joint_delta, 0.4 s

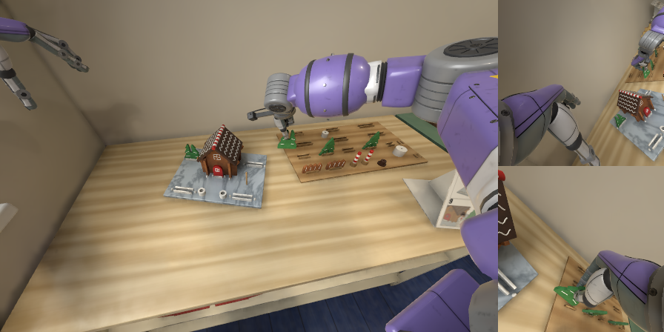R joints 124 53 -114 92 52 -77 70, 580 -373 140, -16 -30 -94, 89 -46 0, 0, tips 15 38 124, 17 56 125, 6 45 63, -10 43 55. L joints 106 33 -39 70 82 -80 -21, 650 151 374, 17 -20 -97, -63 74 -26, 96, tips 15 12 123, 21 -106 124, 4 -106 125, -13 -107 122. Torso joints 429. Base. Camera 160 -35 514, 64 -30 -71, -43 -91 0

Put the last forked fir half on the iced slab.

R455336517422530430611500t501510496i501490496m500500500r500500500 L501500500500500499500500 B500500500
